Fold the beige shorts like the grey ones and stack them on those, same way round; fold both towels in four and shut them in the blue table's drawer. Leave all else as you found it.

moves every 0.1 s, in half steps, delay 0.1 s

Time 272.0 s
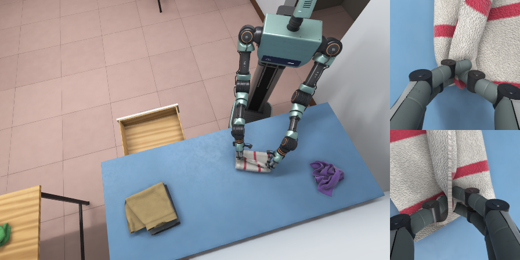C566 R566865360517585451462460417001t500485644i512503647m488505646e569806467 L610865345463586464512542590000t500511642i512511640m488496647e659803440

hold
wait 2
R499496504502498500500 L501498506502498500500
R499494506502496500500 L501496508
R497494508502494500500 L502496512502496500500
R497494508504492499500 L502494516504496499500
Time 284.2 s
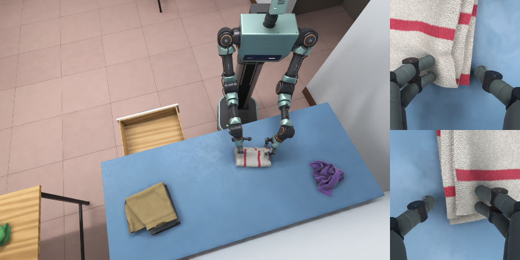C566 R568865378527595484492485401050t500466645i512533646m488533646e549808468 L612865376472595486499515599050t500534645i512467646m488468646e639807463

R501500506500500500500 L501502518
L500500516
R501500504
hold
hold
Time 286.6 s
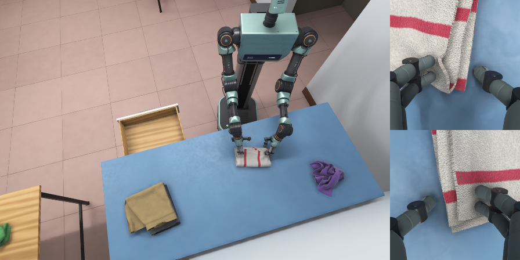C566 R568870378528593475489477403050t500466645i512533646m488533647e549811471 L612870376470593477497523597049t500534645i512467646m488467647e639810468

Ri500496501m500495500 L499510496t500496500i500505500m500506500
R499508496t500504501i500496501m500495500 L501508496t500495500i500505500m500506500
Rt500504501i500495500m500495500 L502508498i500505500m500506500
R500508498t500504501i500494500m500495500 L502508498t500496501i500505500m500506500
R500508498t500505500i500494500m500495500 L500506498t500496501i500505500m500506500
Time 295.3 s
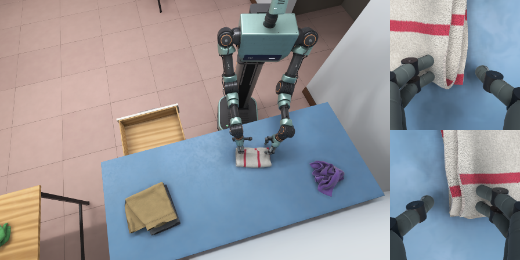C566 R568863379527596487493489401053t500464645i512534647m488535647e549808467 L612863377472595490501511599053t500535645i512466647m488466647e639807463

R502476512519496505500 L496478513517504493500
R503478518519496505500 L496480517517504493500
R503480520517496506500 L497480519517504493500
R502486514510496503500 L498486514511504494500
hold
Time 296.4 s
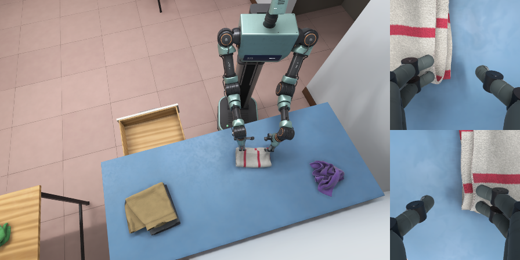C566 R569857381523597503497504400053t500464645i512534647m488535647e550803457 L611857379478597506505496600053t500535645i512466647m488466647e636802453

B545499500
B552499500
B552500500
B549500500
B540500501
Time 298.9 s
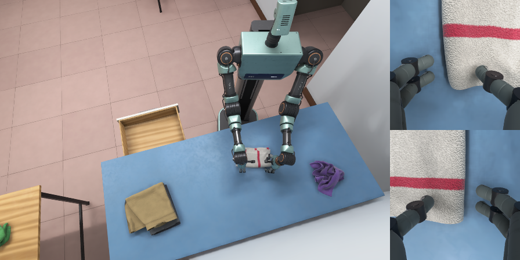C566 R567866348521597510498511401053t500464645i512534647m488535647e548801422 L610866347480597511506490599053t500535645i512466647m488466647e635801419

R500522502502500500500 L501520504
R500514502 L500514502
R500506502
Rt500501500
hold
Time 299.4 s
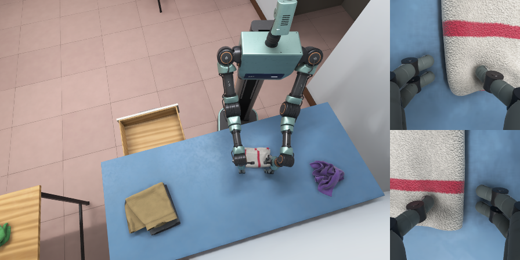C566 R567870348521597511498512401053t500465645i512534647m488534647e547798419 L610870347480597513506488599052t500535645i512466647m488466646e636799417

hold
R499502506t500505500i500494500m500495500 L501502506t500495500i500505500m500505500
hold
R499502508t500505500i500494500m500495500 L499502508i500505500m500505500
R501502508t500505500i500494500m500495500 L499502508t500495500i500505500m500505500
R501502508t500505500i500494500m500495500 L499502508t500495500i500505500m500505500
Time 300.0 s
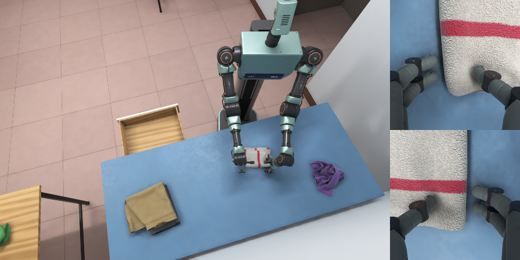C566 R567870349521597511498512401042t500469645i512528647m488529647e547799420 L610870348480597513506488599043t500531645i512471647m488471646e636800418

Rt500505500i500494500m500495500 L501502508t500495500i500505500m500505500
R501502506t500505500i500494500m500495500 L501502508t500495500i500505500m500505500
R501502508t500505500i500494500m500495500 Lt500495500i500505500m500505500
R499502508t500505500i500494500m500495500 L499502506t500495500i500506500m500505500
R499502508t500505500i500494500m500495500 L499502506t500495500i500506500m500505500
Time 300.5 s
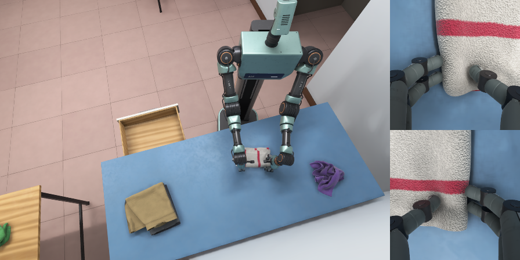C566 R567870350521597511498512401031t500473646i512520647m488523647e547800421 L610870349480597513506488599032t500527645i512478647m488478646e636801419

Rt500505500i500494499m500495500 L501502508t500495500i500506500m500505500
R501502508t500505500i500493499m500495500 L501502508t500499500i500506500m500505500
R501502508t500501500m500494500 L499504508t500501500i500506500m500505500
R501504508i500494500m500494500 L499504508t500501500i500507499m500506500
R499504508i500494500m500494500 L501504510i500507499m500506500
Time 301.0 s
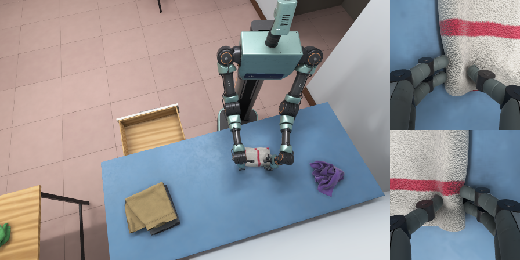C566 R568870351521597511498512401022t500476646i512513647m488517647e548801423 L610870350480597513506488599025t500525645i512484648m488483647e635802420

R499504510i500494499m500493499 L501502510i500507499m500507499
R500502512i500493499m500493499 L502502512i500507499m500507499
R500504512i500493499m500493499 Li500507499m500507499
Ri500493499m500493499 L501504508i500506499m500506499
Ri500493499m500493499 Li500506499m500506499
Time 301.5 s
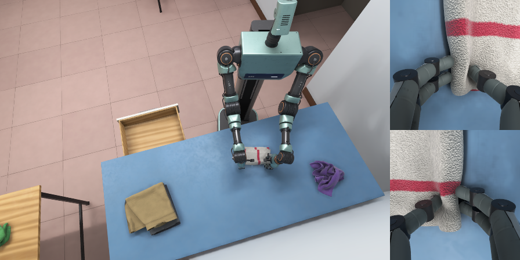C566 R568870352522597511498512401017t500475646i512508648m488511647e548803424 L610870351480597513506488599018t500526645i512492647m488490647e635803422

Ri500493499m500493499 Li500506499m500506499
Ri500493499m500493499 Li500506500m500506500
Rm500492499 Li500507499m500506499
Ri500496498m500494498 Li500506499m500507499
Rt500513496i500488494m500489494 Lt500488497i500510495m500509496
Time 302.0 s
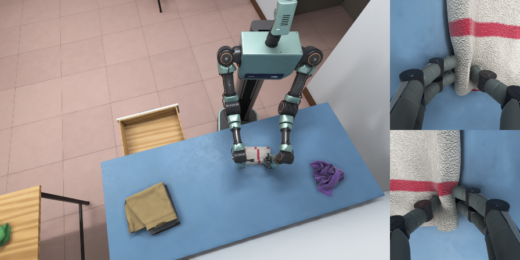C566 R568870352522597511498512401015t500474646i512505648m488507648e548803424 L610870351480597513506488599015t500527646i512496648m488495648e635803422

Rt500524491i500480490m500482490 Lt500477492i500517491m500517491
Rt500531486i500476486m500477487 Lt500469486i500522486m500522486
R498502502 Lt500472487i500521487
Rm500481489 Lm500521488
Rt500527488 Lt500475489
R498494500498500500500 L502494502
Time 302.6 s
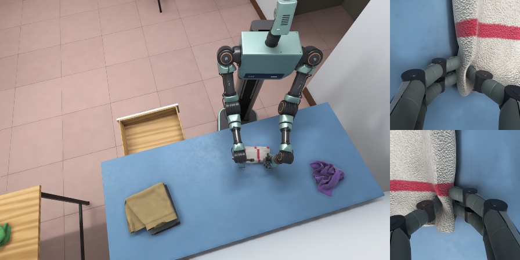C566 R568870352522597512498512401006t500478644i512500646m488501645e548803424 L610870351480597513506488599005t500521644i512499646m488498646e635803422

R498484498496500501500 L502484500496500501500
R497470494494500501500 L503470493494500501500
R499458492492502499500 L503458490492498501500
R498450488490502497500 L502448486490498503500
R496448484488502498500 L500448484488498504500
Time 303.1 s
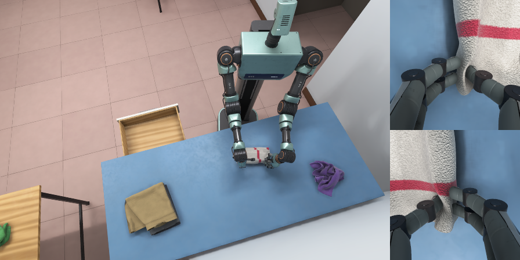C566 R568864350522597507497508400005t500478644i512500646m488501645e549804426 L610864349479597509505492600005t500520644i512499646m488498646e635804423

R497448478488502498500 L499448478488498504500
R496450474488504498500 L500450474488498504500
R496452472488504498500 L502452469486498504500
R495450468486502498500 L501450465486496504500
R495454468486502498500 L501454467486496504500i500521488
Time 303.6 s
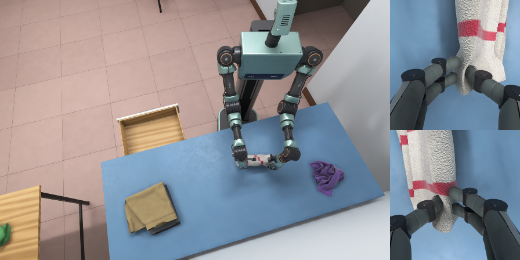C566 R567851343525597495494497400005t500479644i512500646m488501645e549804426 L610851342475597497503504600005t500520644i512499646m488497647e634804423

R495454468486504498500 L499454466484496504500
R495456466484504498500 L499458464484496502500
R495458464484504500500 L499458464484496502500
R495462464484504500500 L499462464484496502500t500476489
R497466466484504500500 L501464465484496502500i500522487
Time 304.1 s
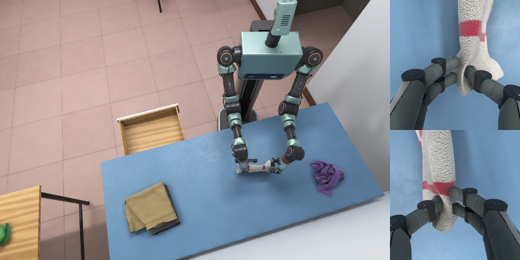C566 R567840333525595481491483402004t500479644i512500646m488501645e548801422 L610840331473595483499518598005t500519644i512498647m488497647e635801419

R498470472486504500500 L502470469486496502500m500522487
R499478478490502499500 L501478478490498501500
R498486488 L501488490
L502494498498500500500
R498498502498500500500
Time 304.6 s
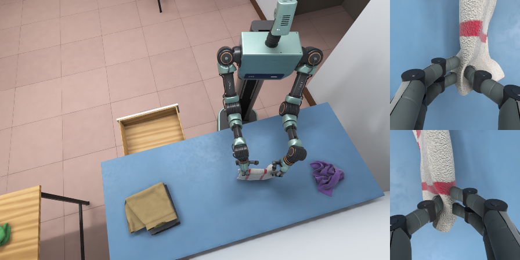C566 R566835327526593474489476404004t500479644i512500646m488501645e548799420 L609835326472593476497524597004t500519643i512498647m488497647e635799417

hold
hold
hold
L500498502
hold
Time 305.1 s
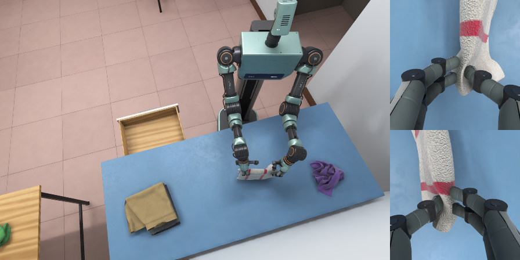C566 R566835327525593473489475404004t500479644i512500646m488501645e548800421 L610835326472593476497525597004t500519643i512498647m488497647e635799417

hold
hold
hold
hold
hold
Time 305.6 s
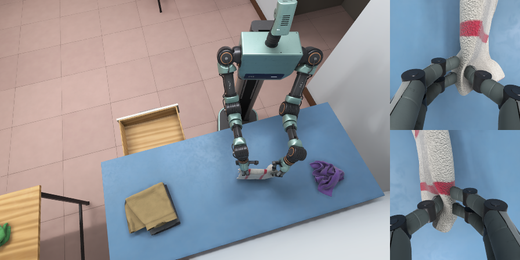C566 R566835327525593473489475404004t500479644i512500646m488501645e548800421 L609835326472593476497525597004t500519643i512498647m488497647e635799417

hold
hold
hold
hold
hold
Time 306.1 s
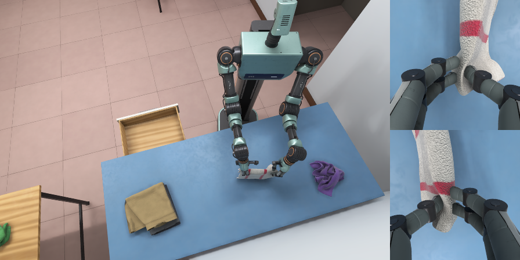C566 R566835327525593473489475404004t500479644i512500646m488501645e548800421 L609835326472593476497525597004t500519643i512498647m488497647e635799417

hold
hold
hold
hold
hold
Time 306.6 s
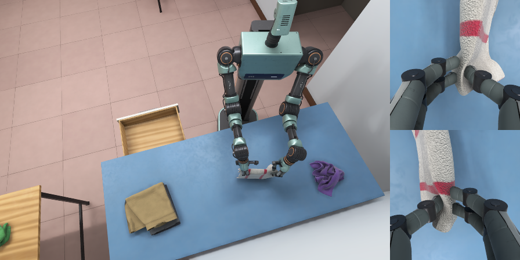C566 R566835327525593473489475404004t500479644i512500646m488501645e548800421 L609835326472593476497525597004t500519643i512498647m488497647e635799417

hold
hold
hold
hold
B499498500
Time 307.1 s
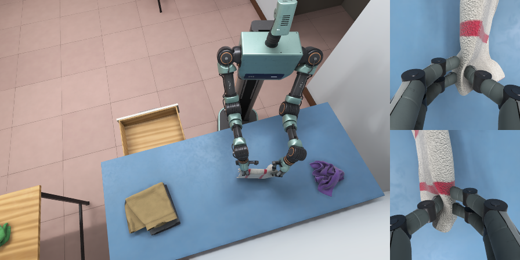C566 R566835327525593473489475404004t500479644i512500646m488501645e548800421 L609835326472593476497525597004t500519643i512498647m488497647e635799417

B498495501
B496490502
R497496505 B493485503
B491479504
B489475504
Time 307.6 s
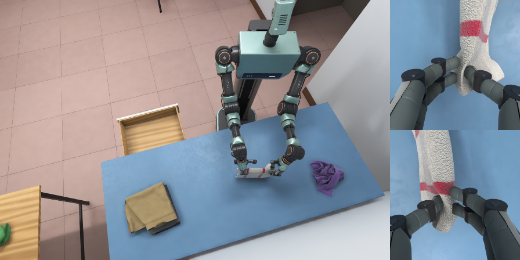C566 R563835329525593473489475404004t500479644i512500646m488501645e545800422 L606835328472593476496524597004t500519643i512498647m488497647e632799419

B487470505
B485466506
B483463507
B482459508
B480454509
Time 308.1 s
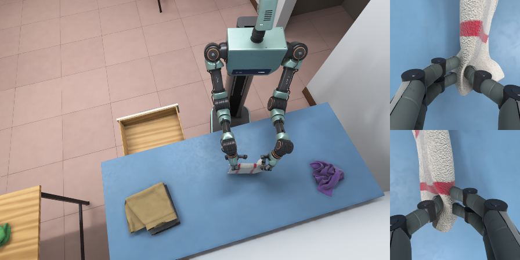C566 R548835338526593474492475404004t500479644i512500646m488501645e527800431 L591835337473593475494524597004t500519643i512498647m488497647e613799430

B479451509
B476447510
B475443510
B474440511
B473437512
